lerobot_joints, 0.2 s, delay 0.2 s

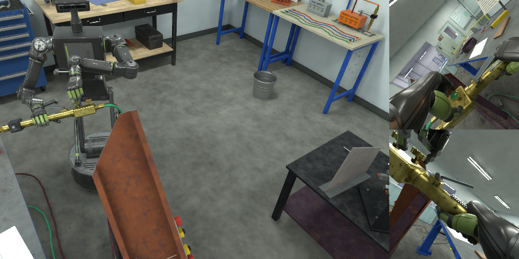R joints 25 25 -24 102 9 -23 27, 633 -135 1040, 76 30 -57, 55 14 82, 0, tips 76 58 100, 20 33 82, 6 28 75, -8 25 73, -19 26 74. L joints 87 18 -76 106 29 -98 64, 555 16 1140, 41 18 -89, -91 15 -39, 25, tips 15 -19 124, 15 -75 125, 6 -43 74, -10 -41 66, -22 -39 59. Torso joints 463. Base. Camera 1972 313 2141, -74 18 -65, 18 98 6
{"right_j1.pos": 25.3, "right_j2.pos": 25.1, "right_j3.pos": -24.0, "right_j4.pos": 101.9, "right_j5.pos": 8.7, "right_j6.pos": -23.0, "right_j7.pos": 27.0, "right_grip.pos": 0, "right_thumb_x.pos": 75.8, "right_thumb_y.pos": 58.0, "right_thumb_z.pos": 100.1, "right_index_x.pos": 20.0, "right_index_y.pos": 33.5, "right_index_z.pos": 82.2, "right_middle_x.pos": 5.6, "right_middle_y.pos": 28.3, "right_middle_z.pos": 75.2, "right_ring_x.pos": -8.1, "right_ring_y.pos": 24.7, "right_ring_z.pos": 73.0, "right_little_x.pos": -18.9, "right_little_y.pos": 25.5, "right_little_z.pos": 73.5, "left_j1.pos": 87.5, "left_j2.pos": 17.6, "left_j3.pos": -76.3, "left_j4.pos": 106.4, "left_j5.pos": 28.7, "left_j6.pos": -98.1, "left_j7.pos": 64.4, "left_grip.pos": 26, "left_thumb_x.pos": 15.2, "left_thumb_y.pos": -19.1, "left_thumb_z.pos": 124.2, "left_index_x.pos": 14.9, "left_index_y.pos": -74.7, "left_index_z.pos": 125.5, "left_middle_x.pos": 6.3, "left_middle_y.pos": -43.2, "left_middle_z.pos": 73.9, "left_ring_x.pos": -9.8, "left_ring_y.pos": -40.6, "left_ring_z.pos": 65.9, "left_little_x.pos": -21.6, "left_little_y.pos": -39.2, "left_little_z.pos": 59.5, "t1.pos": 462.5, "forward.pos": 0.0, "left.pos": 0.0, "turn_left.pos": 0.0}

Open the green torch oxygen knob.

{"right_j1.pos": 25.6, "right_j2.pos": 25.4, "right_j3.pos": -23.7, "right_j4.pos": 102.7, "right_j5.pos": 10.3, "right_j6.pos": -24.8, "right_j7.pos": 28.4, "right_grip.pos": 0, "right_thumb_x.pos": 68.2, "right_thumb_y.pos": 79.2, "right_thumb_z.pos": 89.2, "right_index_x.pos": 19.6, "right_index_y.pos": 31.2, "right_index_z.pos": 79.7, "right_middle_x.pos": 5.6, "right_middle_y.pos": 28.9, "right_middle_z.pos": 70.5, "right_ring_x.pos": -8.2, "right_ring_y.pos": 24.8, "right_ring_z.pos": 70.3, "right_little_x.pos": -16.4, "right_little_y.pos": 25.2, "right_little_z.pos": 68.5, "left_j1.pos": 87.5, "left_j2.pos": 17.7, "left_j3.pos": -76.2, "left_j4.pos": 106.8, "left_j5.pos": 28.7, "left_j6.pos": -98.4, "left_j7.pos": 64.6, "left_grip.pos": 18, "left_thumb_x.pos": 15.2, "left_thumb_y.pos": -24.1, "left_thumb_z.pos": 124.2, "left_index_x.pos": 14.9, "left_index_y.pos": -68.7, "left_index_z.pos": 125.5, "left_middle_x.pos": 6.3, "left_middle_y.pos": -43.2, "left_middle_z.pos": 73.8, "left_ring_x.pos": -9.9, "left_ring_y.pos": -40.9, "left_ring_z.pos": 65.7, "left_little_x.pos": -21.5, "left_little_y.pos": -39.3, "left_little_z.pos": 59.3, "t1.pos": 462.8, "forward.pos": 0.0, "left.pos": 0.0, "turn_left.pos": 0.0}
